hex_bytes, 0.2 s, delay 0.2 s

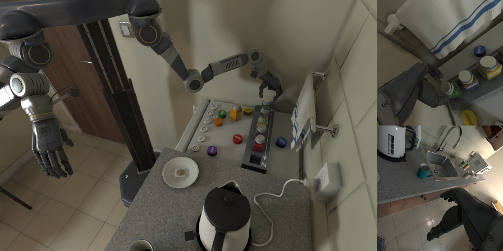R -413 489 371, 0 100 0, 32 0 -95, 96, tips 15 -12 123, 21 106 124, 4 106 125, -13 107 122, -28 104 102. L 370 654 835, 0 100 0, -93 0 36, 49, tips 15 -14 125, 24 -79 126, 6 -79 125, -10 -40 66, -22 -39 60. Base. Camera 791, -5 71 71, 100 7 0

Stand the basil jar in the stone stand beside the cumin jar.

8008008008008008000008008008008008008008008008008008008008008008008048028957FE80080F9888007D48007FA82180080082D800800800800800800800800800800
